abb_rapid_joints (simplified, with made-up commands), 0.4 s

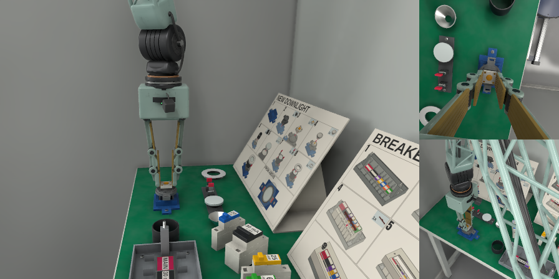R joints 35 44 112 0 24 -35, 616 -407 77, 0 0 -100, 0 100 0, 29. Torso joints 164. Base. Camera -162 -405 399, 95 -14 -27, -15 -99 1
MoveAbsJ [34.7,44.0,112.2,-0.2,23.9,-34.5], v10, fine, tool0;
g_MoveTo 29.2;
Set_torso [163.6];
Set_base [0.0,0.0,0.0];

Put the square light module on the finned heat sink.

MoveAbsJ [34.7,44.6,112.2,-0.2,23.3,-34.5], v20, fine, tool0;
g_MoveTo 26.7;
Set_base [-0.1,0.0,0.0];
